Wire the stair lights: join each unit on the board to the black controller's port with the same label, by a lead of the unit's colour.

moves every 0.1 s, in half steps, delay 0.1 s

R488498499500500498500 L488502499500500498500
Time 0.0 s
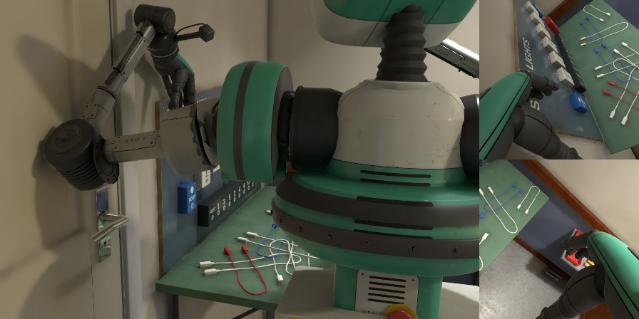C514 R582550572499600499526501597096t515488623i521606624m504606625r487607622l472604602e636536499 L467548560500600501474501404096t515512623i521394624m504394625r487393622l472396602e431556481

Lm500502500
Li498500500m500519499r500511501l500502501
Li496500500m500544485r500542494l502524507
Li495500500m502555462r502563467l506554496
L488504499m502540456r503550448l507561468
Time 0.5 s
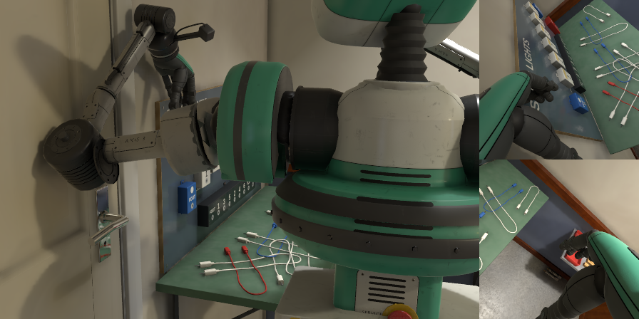C514 R582550572499600499526501597096t515488623i521606624m504606625r487607622l472604602e636536499 L467547560500600501474501404085t515512623i518395624m504428617r487423620l473411608e431556481

Li498500500l505538455
Ll501511465
Lm500501494l500500486
Lm500500495r500500495l501500495
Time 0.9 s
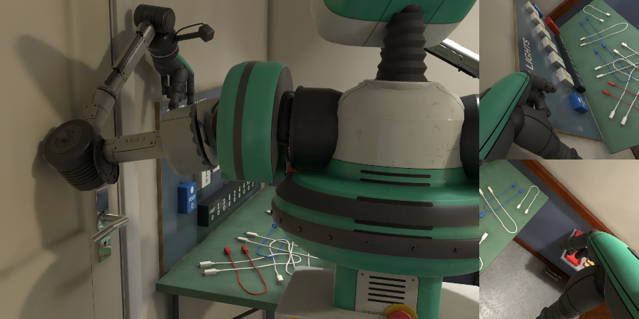C514 R582550572499600499526501597096t515488623i521606624m504606625r487607622l472604602e636536499 L467548560500600501474501404071t515512623i515395624m506457579r490460571l478462564e431556481

Rm500498500 Ll501499497
Ri498500500m500481499r500489501l500498501 Ll500499497
Ri496500500m500456485r500458494l502476507 Ll500499499
Ri495500500m502445462r502437467l506446496
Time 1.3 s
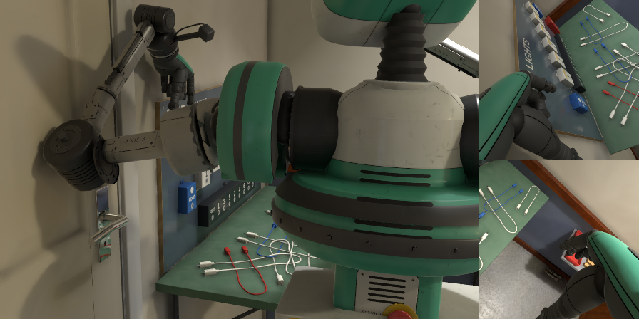C514 R582550572499600499526501597096t515488623i520606624m504594625r487599622l472602603e636536499 L467548560500600501474501404072t515512623i515394624m506456574r490460566l479461560e431556481

Rm502459456r503450448l507439468
Ri498500500m502483469l505462455
Rl501489465
Rm500499494l500500486
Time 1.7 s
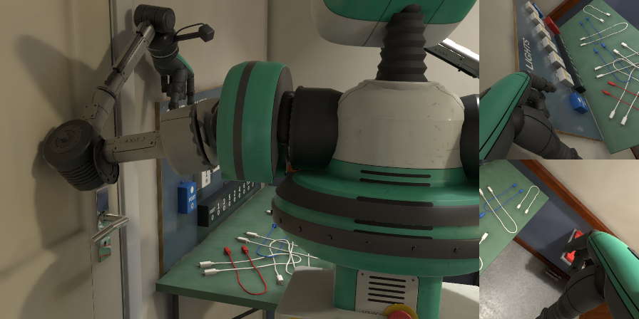C514 R582550572499600499526501597071t515488623i516605624m506544579r490540572l479537570e636536499 L467548560500600501474501404072t515512623i515394624m506456574r490460566l479461560e431556481

Rm500500496r500501495l501500495
R488490499l501501496e507476495 L488496499e503502506
R486476499l500501497e513434485 L486480499e511500515
R488500501r500500499l500501499e500506500 L488504501
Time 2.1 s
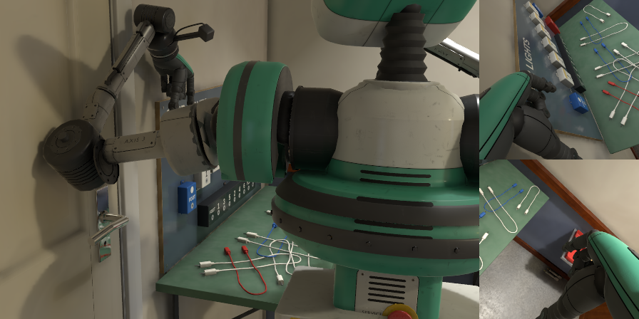C514 R582549572499600499526501597072t515488623i515605624m506544575r490540567l479539560e637532498 L467547560500600501474501404072t515512623i515394624m506456574r490460566l479461560e431556481

hold
hold
hold
R488500501
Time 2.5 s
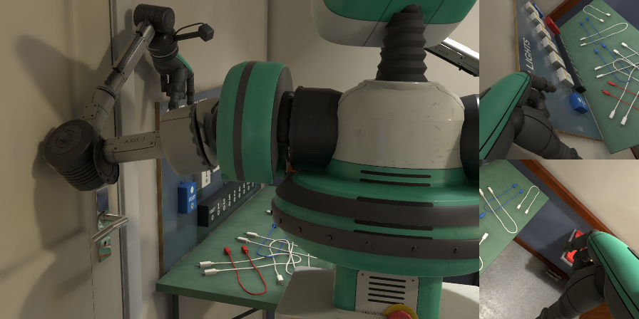C514 R582549572499600500526501597072t515488623i515606624m506544575r490540566l479539560e636535499 L467547560500600501474501404072t515512623i515394624m506456574r490460566l479461560e431556481

hold
B503493501
B509480503
B516465506
B521455507
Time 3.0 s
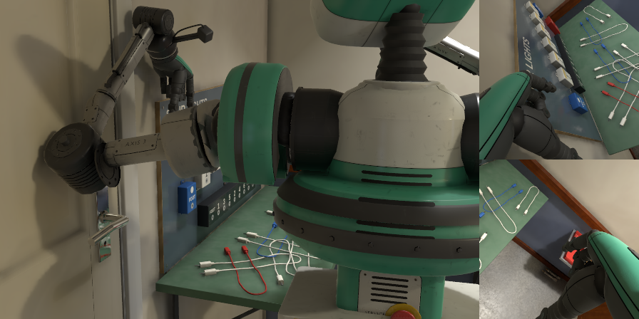C514 R584549573501600500525500597072t515488623i515606624m506544575r490540566l479539560e643535501 L469549561502600501475501403072t515512623i515394624m506456574r490460566l479461560e439556482

B523449508
B522451507
B518459506
B512473505
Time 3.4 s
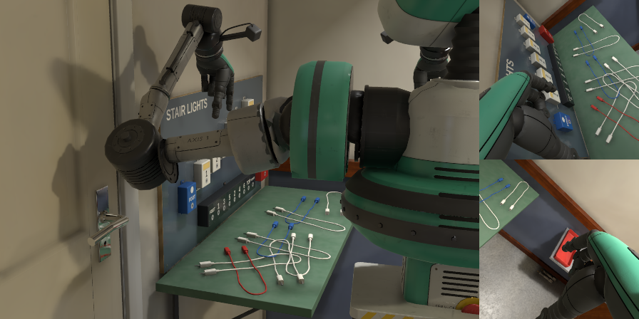C514 R609550578499600499523501597072t515488623i515606624m506544575r490540566l479539560e664535507 L494547563500600501476501403072t515512623i515394624m506456574r490460566l479461560e460556483

B505488503
B502497504
B504498510
B508494519
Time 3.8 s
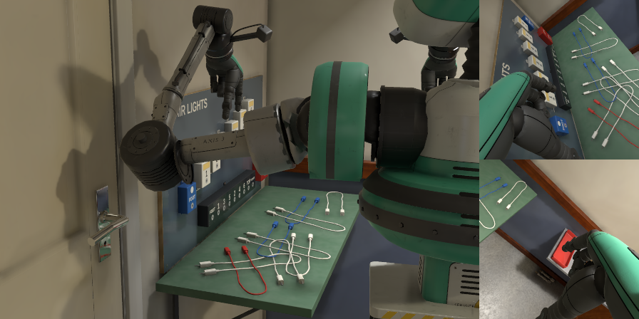C514 R607549579500600500521500598072t515488623i515606624m506544575r490540566l479539560e667535509 L492548562501600501478501402072t515512623i515394624m506456574r490460566l479461560e463556482

B511489527
B514486535
B517484542
B520482549
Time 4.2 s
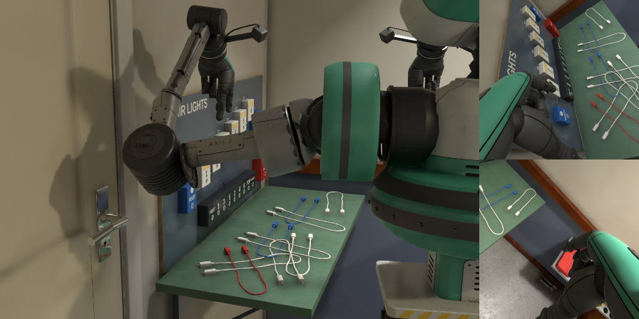C514 R602550586500600499511501599072t515488623i515606624m506544575r490540566l479539560e666535521 L489548557501600501488501401072t515512623i515394624m506456574r490460566l479461560e466556474

B523480556
B526478563
B528476568
B530475572
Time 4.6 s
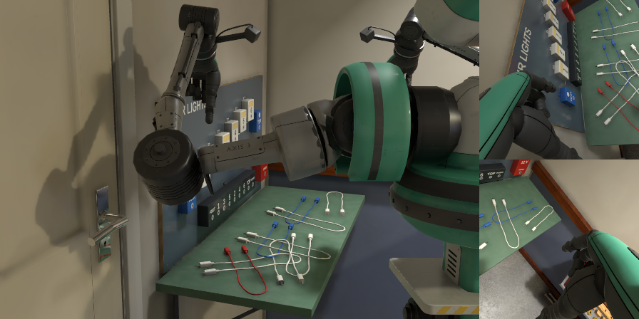C514 R586549595500600499493501600072t515488623i515606624m506544575r490540566l479539560e663535544 L481548547501600501506501400072t515512623i515394624m506456574r490460566l479461560e474556461

B532474576
B533472580
B534471583
B535471584
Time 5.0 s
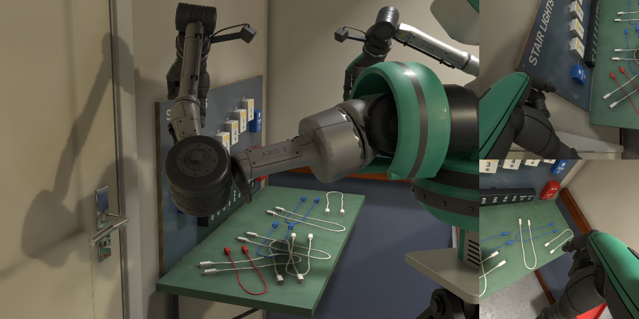C514 R566550603500600499470501595072t515488623i515606624m506544575r490540566l479539560e652535571 L474548532500600501529501404072t515512623i515394624m506456574r490460566l479461560e488556447

B535471585
B535471585
B535472584
B534472582
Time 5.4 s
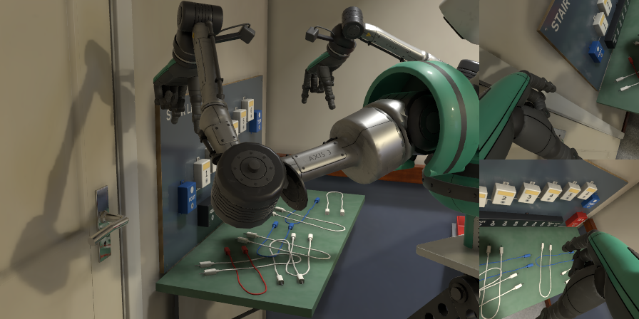C514 R542549606500600499447501585072t515488623i515606624m506544575r490540566l479539560e633535596 L472548514500600501552501415072t515512623i515394624m506456574r490460566l479461560e506556435

B533473579
B532473576
B530475572
B527476568
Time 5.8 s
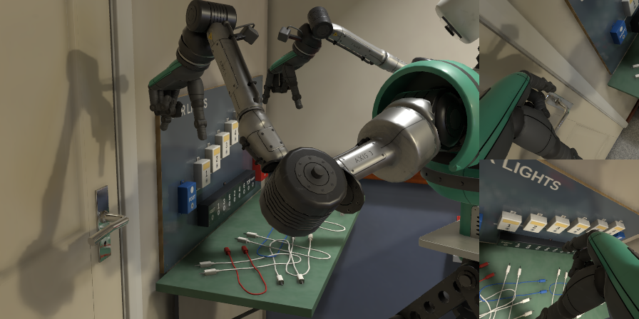C514 R521550604500600499429501571072t515488623i515606624m506544575r490540566l479539560e612535615 L473548498500600501570501429072t515512623i515394624m506456574r490460566l479461560e524556429

B525478562
B523480556
B520483549
B517485543
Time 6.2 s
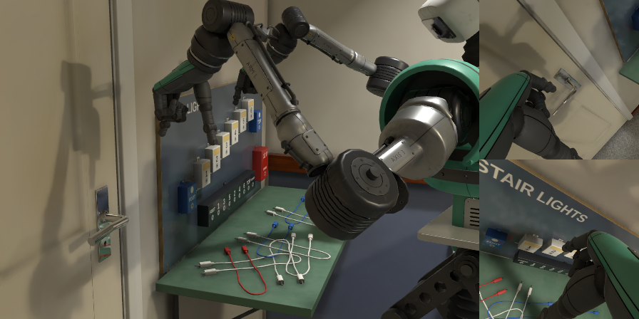C514 R505550599501600499418501558072t515488623i515606624m506544575r490540566l479539560e593535625 L476548487500600501581501441072t515512623i515394624m506456574r490460566l479461560e538556427

B514487535
B511490527
B507493518
R502498498 B504496510
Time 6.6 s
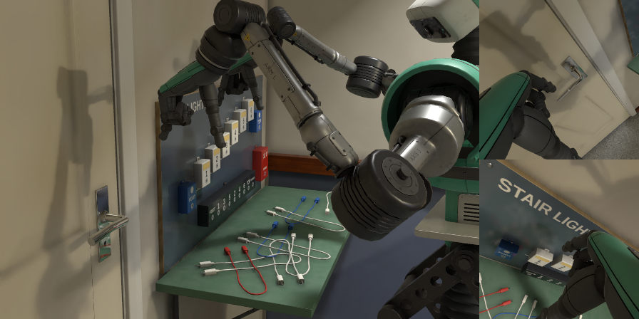C514 R498550596501600499414501551072t515488623i515606624m506544575r490540566l479539560e583535629 L478548481500600501586501449072t515512623i515394624m506456574r490460566l479461560e545556427

hold
hold
hold
hold
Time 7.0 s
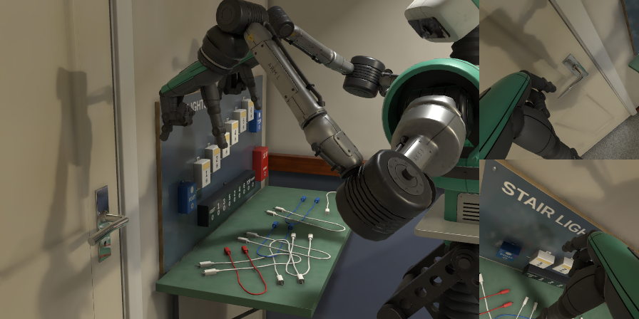C514 R498549595500600500414501550072t515488623i515606624m506544575r490540566l479539560e583535629 L478548480500600501586501449072t515512623i515394624m506456574r490460566l479461560e545556427

hold
hold
R502488500e510464505 L502488500e493502507
R502470498e519424508 L502472498e486498517
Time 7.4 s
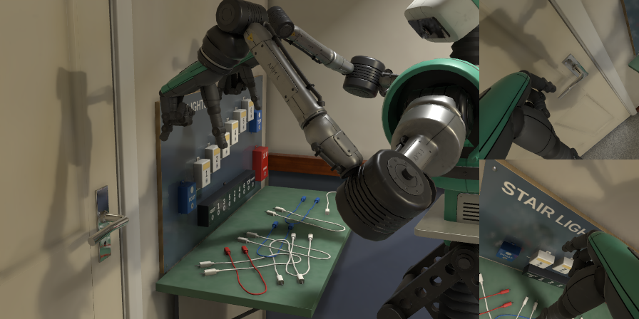C514 R498549595501600500414501550072t515488623i515606624m506544575r490540566l479539560e583533630 L478547481500600501586501449072t515512623i515394624m506456574r490460566l479461560e545556427

R502454500e524404506 L502458498e484486521
R502460500e522412502 L502460498e486482519
R502472500e516432500 L500470500e486490519
R498488502e510458501 Le488504517
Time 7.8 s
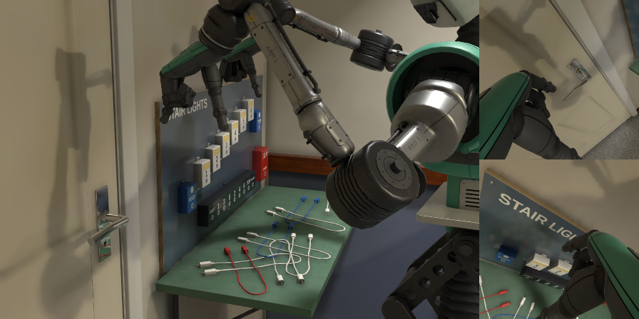C514 R498541595500600500414500550072t515488623i515606624m506544575r490540566l479539560e588514630 L479539480500600501586501449072t515512623i515394624m506456574r490460566l479461560e542553432

Re506482501
L498502502
hold
R502498500
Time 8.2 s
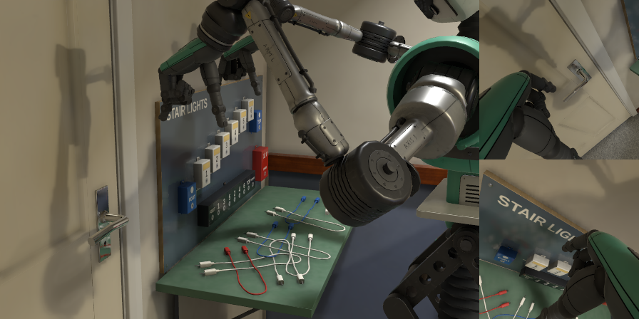C514 R497541595501600500414501550072t515488623i515606624m506544575r490540566l479539560e588512630 L478539481500600501586500449072t515512623i515394624m506456574r490460566l479461560e541554433

hold
R502500498498500500500
R501506490494496497500
R502514480486492497500
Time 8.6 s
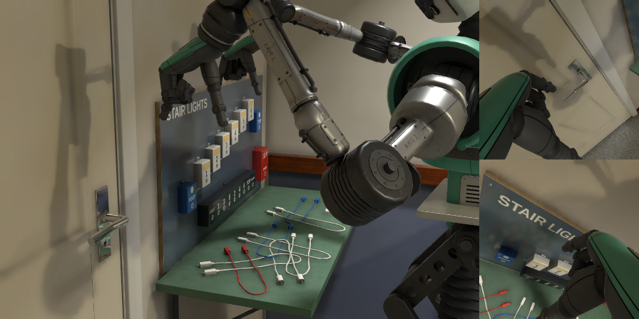C514 R498541594501600498413502549072t515488623i515606624m506544575r490540566l479539560e588513630 L478539481500600501586501449072t515512623i515394624m506456574r490460566l479461560e541554433

R505522470478490496500
R508526461473486493500
R511528449465482493500
R514526441454482494500
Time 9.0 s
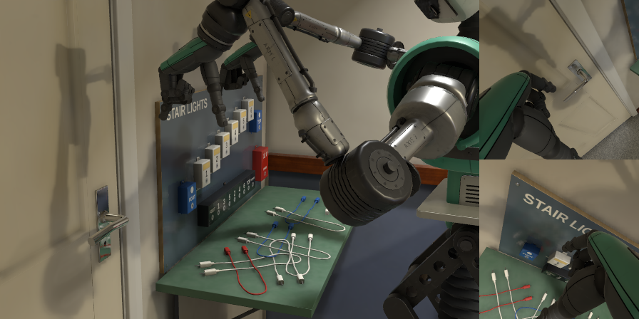C514 R499546585506597478409514539072t515488623i515606624m506544575r490540566l479539560e588519632 L478539481500600501586501449072t515512623i515394624m506456574r490460566l479461560e541554433

R516520433446482493500
R519510423432488494500
R523492410417500490500
R523468406399512482500
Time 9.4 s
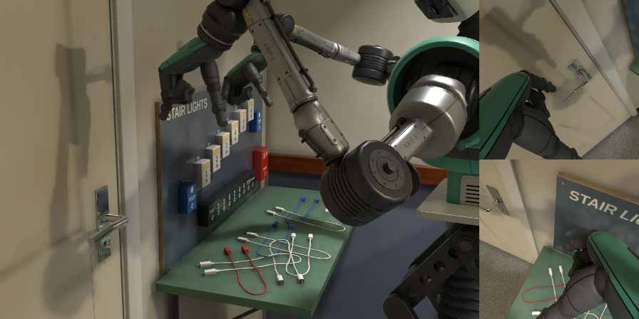C514 R503548567513576436408533520072t515488623i515606624m506544575r490540566l479539560e590532634 L478539481500600501586501449072t515512623i515394624m506456574r490460566l479461560e541554433

R524442414386522473500
R522420438377526462500e527588507
R517402473372526452500e536586505
R510394517367526443500e542590502
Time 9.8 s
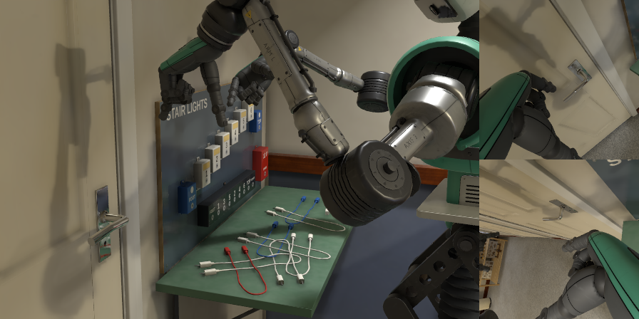C514 R507529552506497400421561493072t515488623i515606624m506544575r490540566l479539560e595550636 L478539481500600501586501449072t515512623i515394624m506456574r490460566l479461560e541554433

R502398562362524433500e551594497
R494414606358518426500e559594492
R486440643355514424500e565590488
R484480669353508422500
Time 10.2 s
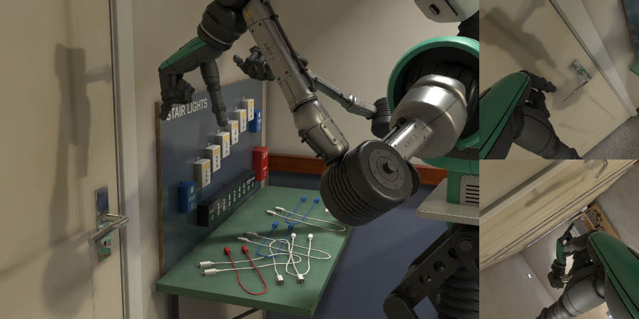C514 R505507575469419451449558437072t515488623i515606624m506544575r490540566l479539560e607568635 L478539481500600501586501449072t515512623i515394624m506456574r490460566l479461560e541554433

R488522686353504424500
R496562690352500426500
R507600683352498430500
R520630665353498436500
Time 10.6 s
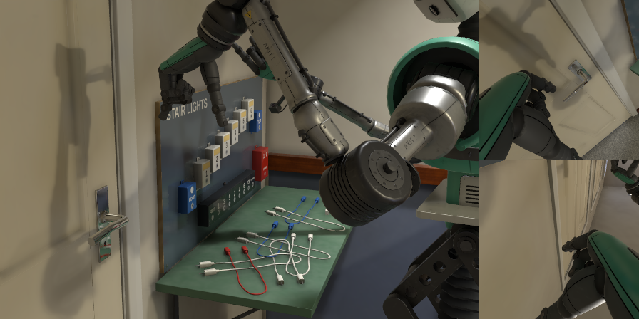C514 R503520617427442536463490408072t515488623i515606624m506544575r490540566l479539560e624582631 L478539481500600501586501449072t515512623i515394624m506456574r490460566l479461560e541554433

R535652638357500442500
R552664611360502448500
R564668586364506453500
R576664564369508457500e587516468
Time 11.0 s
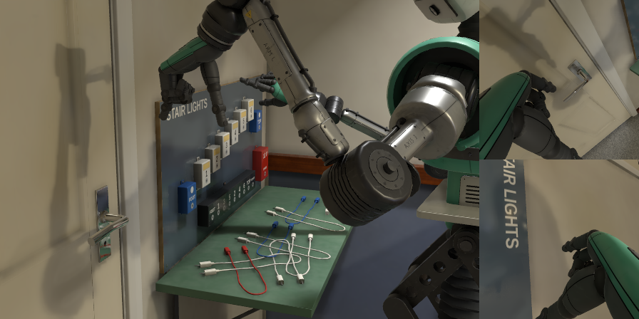C514 R513557643420525555446430454072t515488623i515606624m506544575r490540566l479539560e643590624 L478539481500600501586501449072t515512623i515394624m506456574r490460566l479461560e541554433

R584654542375512460500e585506474
R588638524383516463500e577502475
R590622507393520466500e571498475
R589602494405522469500e566492478
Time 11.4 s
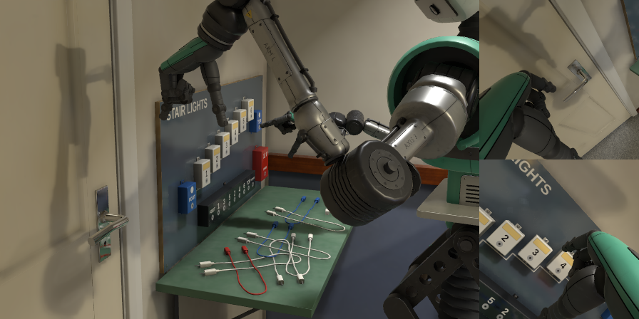C514 R530586647435573522429431516072t515488623i515606624m506544575r490540566l479539560e657590620 L478539481500600501586501449072t515512623i515394624m506456574r490460566l479461560e541554433

R586584486414522472500e560490482
R578570481424520473500e552488485
R568554478436518476500e543486488
R560540480446518479500e537486491
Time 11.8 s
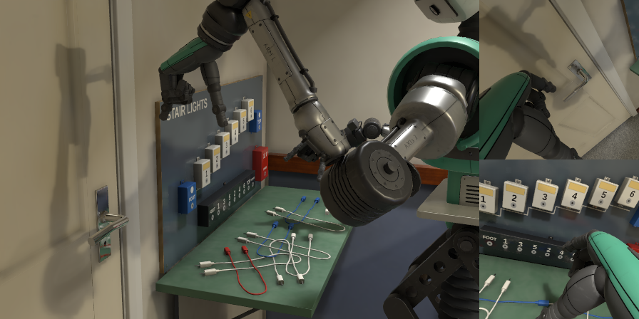C514 R550604641451585478426473561072t515488623i515606624m506544575r490540566l479539560e672588615 L478539481500600501586501449072t515512623i515394624m506456574r490460566l479461560e541554433

R550532481456514482500e531488495
R538522484467510485500e522490496
R527514489477508490500e514490497
R517508494487504493500
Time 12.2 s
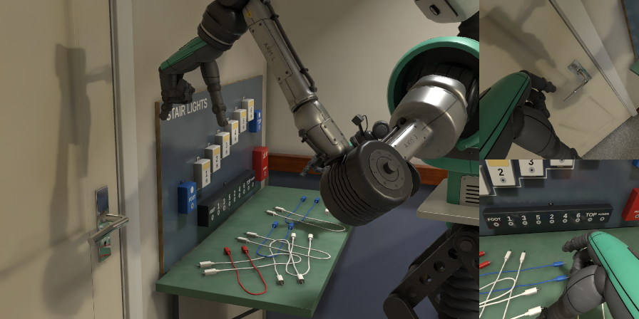C514 R559609637457581461430497572072t515488623i515606624m506544575r490540566l479539560e677585613 L478539481500600501586501449072t515512623i515394624m506456574r490460566l479461560e541554433

hold
hold
R500500500500500500500
hold
R498500498500502500500t500502501i500498501
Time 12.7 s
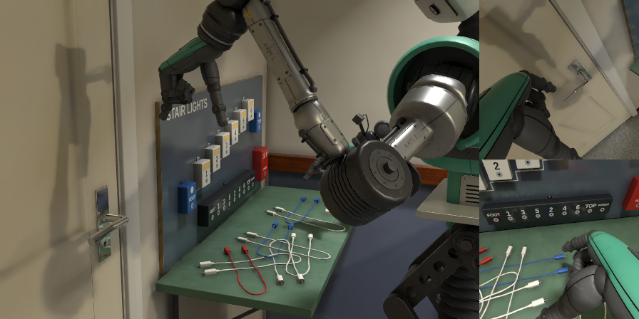C514 R560610636458581459430500572072t515488623i515606624m506544575r490540566l479539560e677585614 L478539481500600501586501449072t515512623i515394624m506456574r490460566l479461560e541554433

R485506493500512500500t500507502i500493502
R469514483500528500500t500512501i500488501
R448522473500546500500t500513501i500488501
R431528463500560500500i500492499
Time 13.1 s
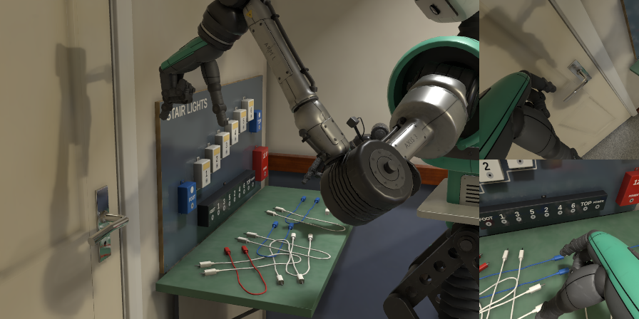C514 R553613633451581467445501584054t515499626i515592626m506544575r490540566l479539560e670593605 L478539481500600501586501449072t515512623i515394624m506456574r490460566l479461560e541554433

R422532456500566500500i499491499e394564387
R418532454500568500500t500504499i500490500e393542418
R418534456500568500500t500508499i500488500e390524451
R418536456500568500500t500509500i500488500e382512473
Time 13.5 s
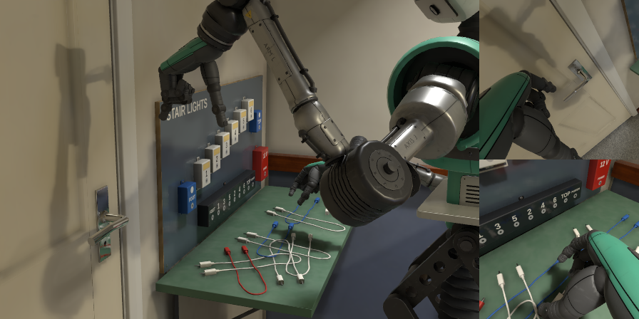C514 R536620625442581494491501600040t515507625i515580626m506544575r490540566l479539560e648603588 L478539480500600501586501449072t515512623i515394624m506456574r490460566l479461560e541554433

R418540456500570500500t500510500i500488500e371498486
R418542458500568500500t500510500i500495500e360484491
R423544461500562500500t500509500i500494500e362470491
R433548465500554500500t500510500e372460490
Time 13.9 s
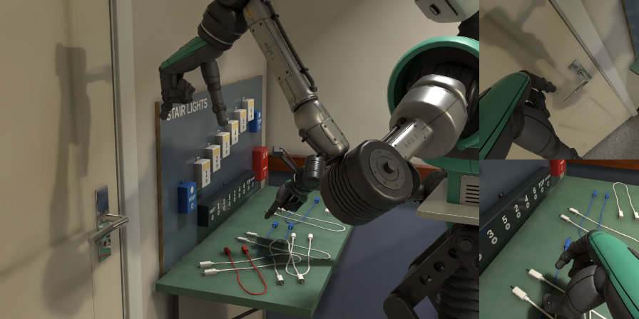C514 R519629617446581522538501592023t515519625i515570626m506544574r490540566l479539560e619600586 L478539481500600501586501449072t515512623i515394624m506456574r490460566l479461560e541554433

R458546478500538500500t501507499i501489498m500500499r500500499l500500499e410464497
R481542490500518500500t500501500i500499500m501500500r500499500l500500499e453478508
R496528498498506500500t500501500i499500500m501500500r499500500l500499500e483492508
Rt499501500i499504501m500500501r500500501l500500501
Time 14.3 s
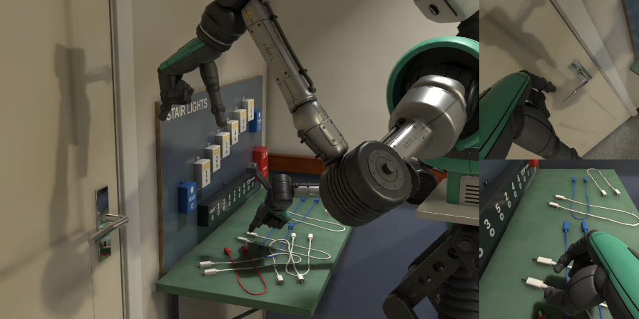C514 R513637615451581532555500584016t515524624i515566625m507544574r490540566l479539559e606595586 L478539481500600501586501449072t515512623i515394624m506456574r490460566l479461560e541554433

Rt500502500m499500500
hold
R498502502t500502500i500499500
R489508507t500504499i500495499r500500499l500500499e489492511
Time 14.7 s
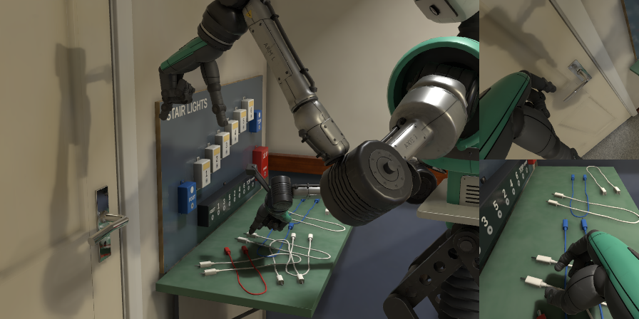C514 R513638615451581531554501584014t515526624i515567626m506544574r490540567l479539560e606595587 L478539481500600501586501449072t515512623i515394624m506456574r490460566l479461560e541554433

R479514512500498500500t500502500i500499500e476484520
R472520519e469478525
R470526519500498498500i500501500e466476523
R474528518500498498500e468476517
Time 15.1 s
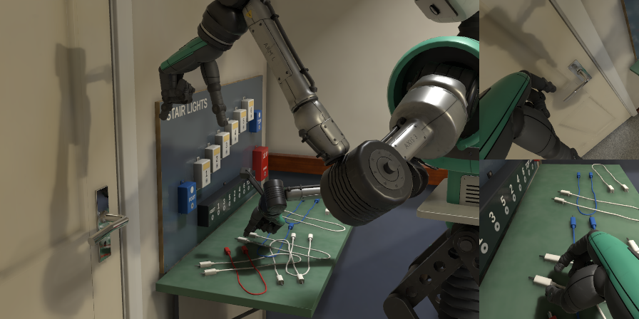C514 R507642618451581531554500584011t515528624i515565626m506543574r490540566l478539559e600590591 L478539481500600501586501449072t515512623i515394624m506456574r490460566l479461560e541554433

R481528512e475478512
R489522507e483484508
R496516504e489490505
Re496494504
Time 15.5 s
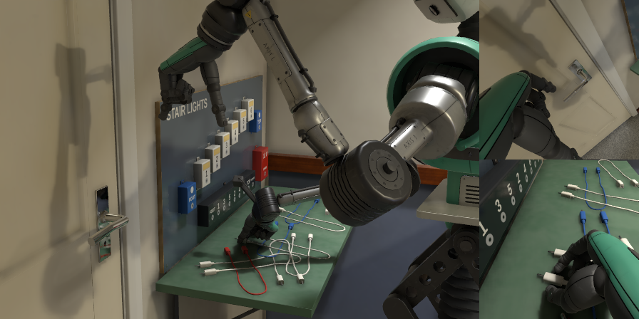C514 R505647620451581531553500585011t515528624i515565625m506543574r490540566l478539559e595587593 L478539481500600501586501449072t515512623i515394624m506456574r490460566l479461560e541554433

R500502500
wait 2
R500504500t499505500i500496500
hold
Rt499505500i500496500e497496510
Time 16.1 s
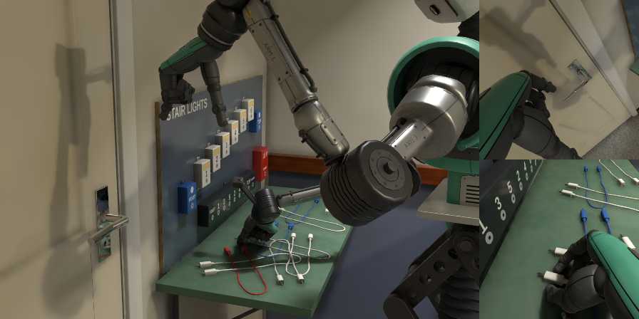C514 R504647620450581531553500585009t516530625i516563625m506543574r490540566l478539559e595586593 L478539481500600501586501449072t515512623i515394624m506456574r490460566l479461560e541554433

R502504502t498505500i500495500
Rt498505500i500495500
Rt498505500i500495500e497494508
Rt499504499i501497499
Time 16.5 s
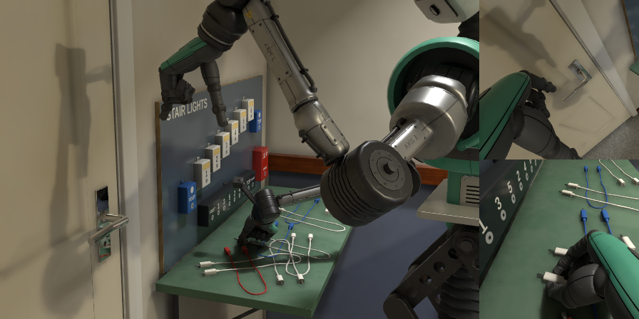C514 R504647620450581531553500585003t517534625i516559626m506543574r490540566l478539559e595586595 L478539481500600501586501449072t515512623i515394624m506456574r490460566l479461560e541554433

R500506502t499509497i501492497m500500499r500500499l501500499
Rt499514495i502487495m500500497r500500497l501500497
Rt499516494i502486495
Ri502486495m500500497r500500497l501500497
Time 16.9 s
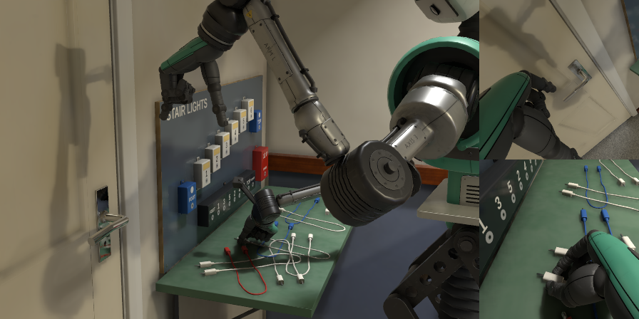C514 R504647620450581531553500585001t517535625i516558625m506544572r490540564l479539557e594585595 L478539481500600501586501449072t515512623i515394624m506456574r490460566l479461560e541554433

Rm500500497r500500497l501501498
R502502500m500500497r500500497l500501498e499498508
R502490500e502496520
R506474505m500500497r500500497l500500498e507498531
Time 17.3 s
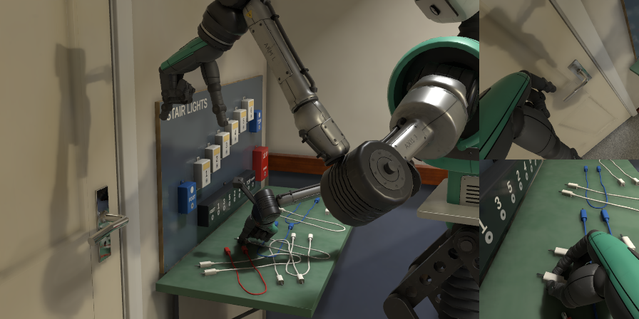C514 R505647620451581531553500585000t517535624i516558625m506544569r491540560l479540554e594585597 L478539481500600501586501449072t515512623i515394624m506456574r490460566l479461560e541554433

R510444521500496500500t500513496i502488496m500500497l500501498e525502553
R520424546500490500500t500508498i501492498m500500497r500501497l500501498e542504570
R525434575500486500500m500500497r499501499e553502581
R525456597500484500500t501509498i502490497r499501499l500501499e557500576
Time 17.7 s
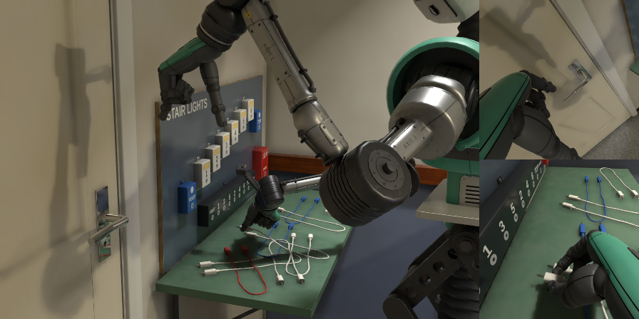C514 R507635626449581529549500587001t515535624i516558626m506544566r491540557l479541552e602585611 L478539481500600501586501449072t515512623i515394624m506456574r490460566l479461560e541554433

R522474609500482500500t501511497i502489496m500501498r499501499e556498568
R515480612500482500500t502513496i502488496e548490563
R504492601500484500500t501508497i501493497r500502499e531484549
R492498584500488500500i501494498r500501500e511482533
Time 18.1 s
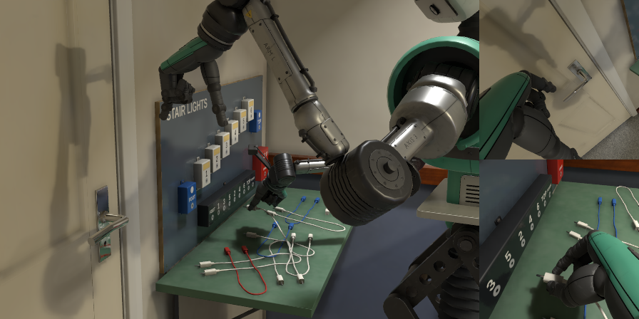C514 R512630649447582522538500593001t516535625i516558626m506545564r490541557l478542551e613584623 L478539481500600501586501449072t515512623i515394624m506456574r490460566l479461560e541554433

R483502555i501492498m500499501l500500501
R479506528502498500500t500509497i501491497
R483506508t501510497i502489496m500500499l501500500
Rt500507498i501492497m500501499
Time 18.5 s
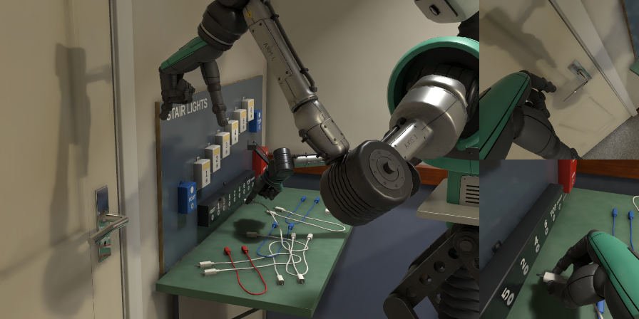C514 R508631659446582520534500594001t516535624i516558626m506544564r490542557l478542552e610581624 L478539481500600501586501449072t515512623i515394624m506456574r490460566l479461560e541554433

Ri501493498m500501500
Rt501507498m500500501r500500501l500499501
R500498500
R496494502500502500500
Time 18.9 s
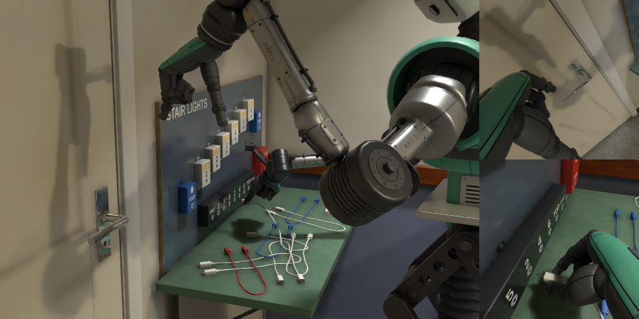C514 R508631659445581520534500594002t516535624i516558626m506545564r490542557l478541552e610581624 L478539481500600501586501449072t515512623i515394624m506456574r490460566l479461560e541554433

R490490501498506500500
R488492503
R488496503
R489498505
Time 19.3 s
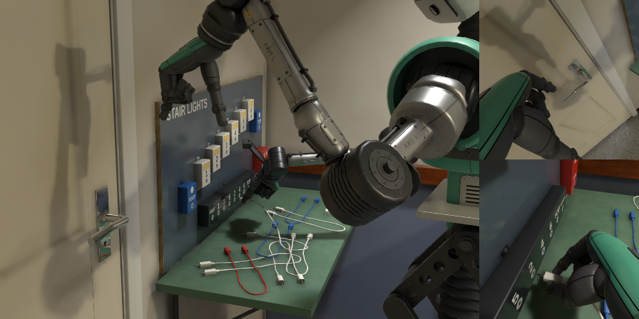C514 R506630659446582521536500593002t517535624i516558626m506545564r490542558l478541553e607580623 L478539481500600501586501449072t515512623i515394624m506456574r490460566l479461560e541554433

R492500503
R496500502
hold
R498498500
